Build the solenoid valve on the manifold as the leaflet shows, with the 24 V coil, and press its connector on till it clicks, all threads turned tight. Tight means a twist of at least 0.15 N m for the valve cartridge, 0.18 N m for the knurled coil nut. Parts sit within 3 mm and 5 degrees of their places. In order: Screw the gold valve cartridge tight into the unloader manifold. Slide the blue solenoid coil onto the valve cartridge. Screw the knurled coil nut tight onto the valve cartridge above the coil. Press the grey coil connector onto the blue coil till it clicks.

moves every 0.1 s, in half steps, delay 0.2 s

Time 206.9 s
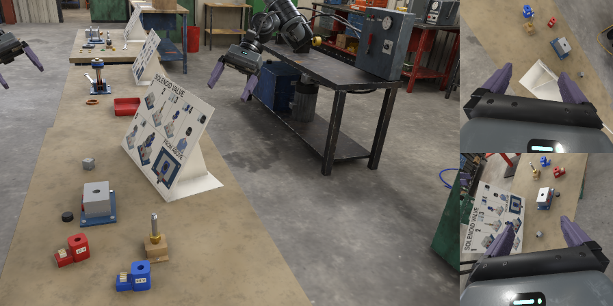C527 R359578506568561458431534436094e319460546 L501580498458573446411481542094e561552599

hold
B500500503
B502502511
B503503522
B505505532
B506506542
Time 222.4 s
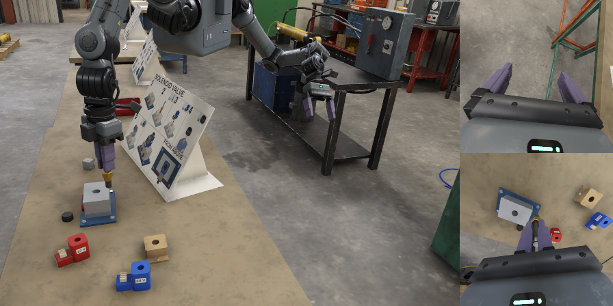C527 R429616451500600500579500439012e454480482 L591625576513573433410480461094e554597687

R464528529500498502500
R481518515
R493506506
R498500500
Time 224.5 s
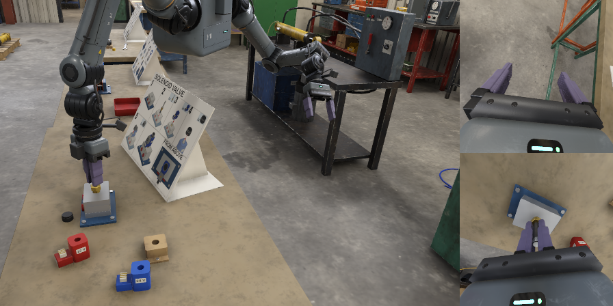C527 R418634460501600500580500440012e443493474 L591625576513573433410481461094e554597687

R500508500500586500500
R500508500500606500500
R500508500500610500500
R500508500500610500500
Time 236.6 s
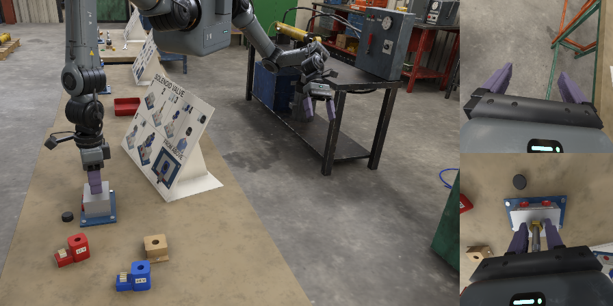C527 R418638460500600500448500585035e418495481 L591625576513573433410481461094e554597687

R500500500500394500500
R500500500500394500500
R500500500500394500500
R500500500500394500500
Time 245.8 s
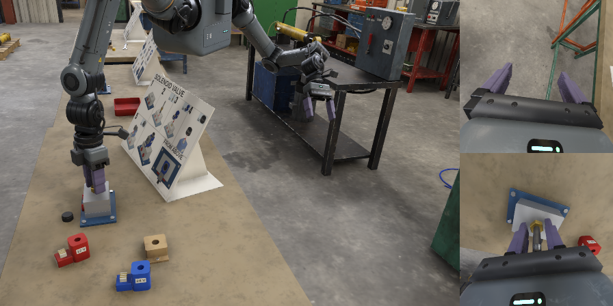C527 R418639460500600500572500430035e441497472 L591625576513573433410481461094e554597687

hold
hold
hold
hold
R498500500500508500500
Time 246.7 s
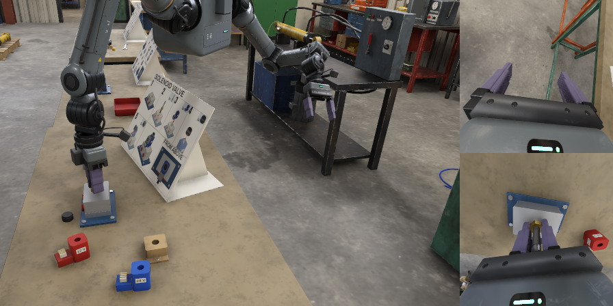C527 R418639460500600500554500416023e440497472 L591624576513573433410481461094e554597687

R498500500500606500500
R498500500500606500500
R499500502500606500500
R499500502500606500500
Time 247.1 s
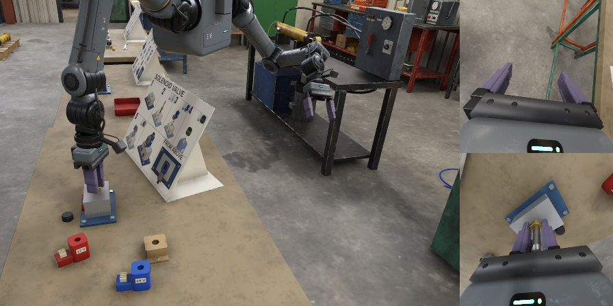C527 R418639460500600500478500403023e435496474 L591624576513573433410480461094e554597687

R499500502500606500500
R499500502500606500500
R499500502500606500500
R499500502500606500500
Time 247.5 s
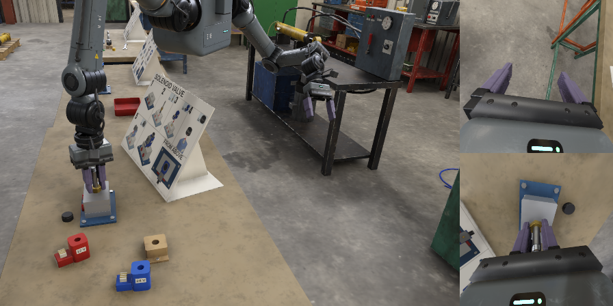C527 R418639460500600500420500440023e429495476 L591624576513573433410480461094e554597687

R499500502500606500500
R499500502500606500500
R499500502500606500500
R500500502500606500500
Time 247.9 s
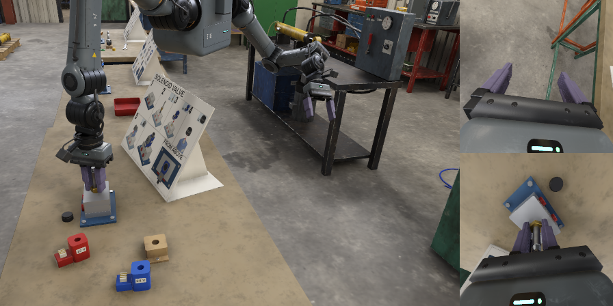C527 R418639460500600500404500527023e424495478 L591624576513573433410480461094e554597687

R500500502500606500500
R500500502500606500500
R500500502500606500500
R500500502500606500500
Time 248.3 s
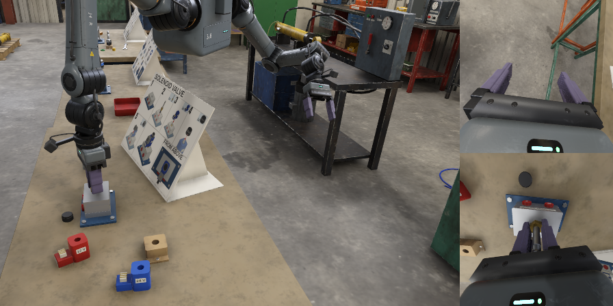C527 R418639460500600500452500588023e419496481 L591625576513573433410480461094e554597687

R500500502500606500500
R500500502500606500500
R500502502500606500500
R500502502500606500500e471510517
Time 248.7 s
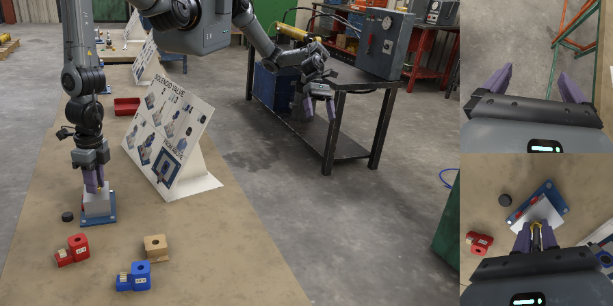C527 R418639460500600500531500595023e413497483 L591625576513573433410480461094e554597687

R500502500500606500500
R500502500500598500500
R500500500500560500500
R500500500500520500500
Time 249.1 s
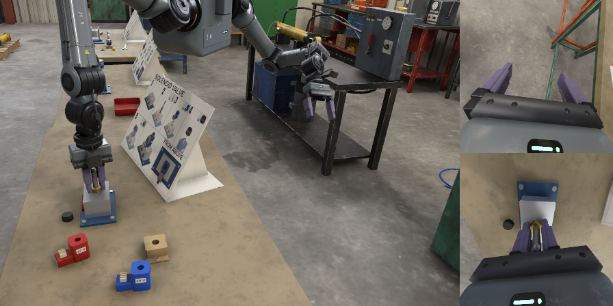C527 R418639460500600500590500544023e407499487 L591625576513573433410480461094e554598687

hold
hold
R500500500500500500512
hold
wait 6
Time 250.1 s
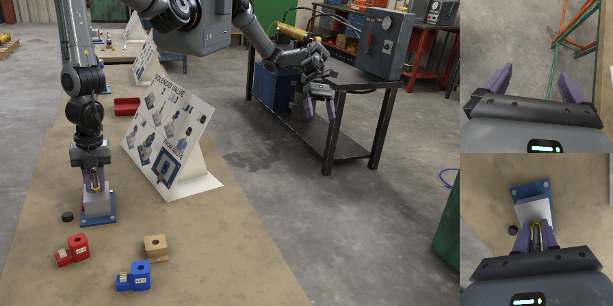C527 R418639460500600500596500528023e406499488 L591625576513573433410481461094e554598687

hold
hold
R500500500500476500500
R500500500500432500500
R500500500500400500500
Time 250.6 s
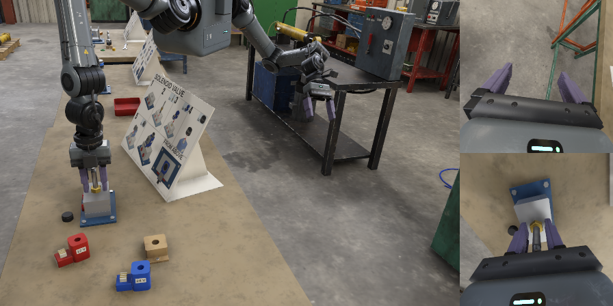C527 R418639460500600500596500528035e406499488 L591625576513573433410480461094e554598687

R500500500500390500500
R500500500500390500500
R500500500500390500500
R500500500500390500500
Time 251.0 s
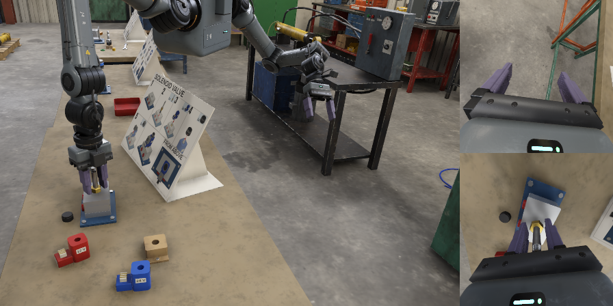C527 R418639460500600500559500581035e410498485 L591625576513573433410481461094e554598687

R500500500498390500500
R500500500498390500500
R500500500500390500500
R500500500500390500500
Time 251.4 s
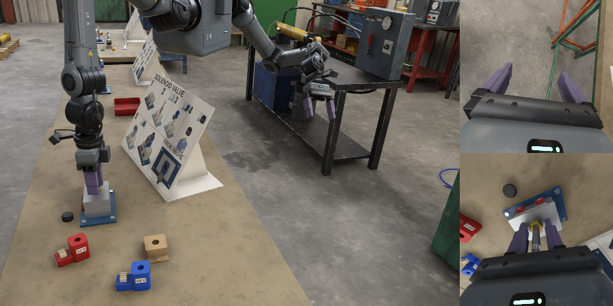C527 R418639460500600500480500598035e416496482 L591625576513573433410481461094e554598687

R500500500500390500500
R500500502500390500500
R500500500500390500500
R500500500500390500500
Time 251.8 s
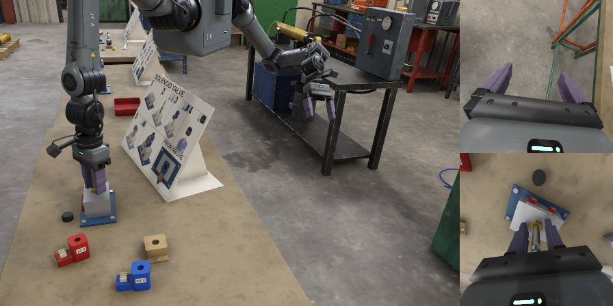C527 R418639460500600500414500550035e422495479 L591625576513573433410481461094e554598687

R500500500500390500500
R500500500500390500500
R500500500500390500500
R500500500500390500500
